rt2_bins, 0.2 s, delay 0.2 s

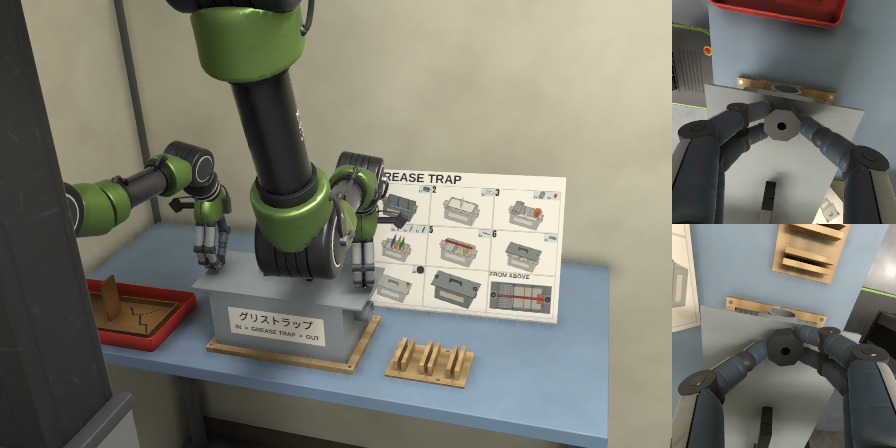R 603 -156 163, -6 -1 -100, -95 -30 6, 23, tips 0 -21 145, 12 20 146, -12 19 146. L 604 159 165, -5 0 -100, 100 7 -5, 23, tips 0 20 145, 12 -20 146, -12 -20 146. Base. Camera -538 -538 831, 85 32 -42, 33 -94 -6

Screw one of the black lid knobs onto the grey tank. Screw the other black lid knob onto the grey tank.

0 127 128 128 127 130 197 187 128 125 128 128 131 128 128 131 128 127 128 127 127 128 196 187 128 131 128 128 125 128 128 124 128 128 128 128
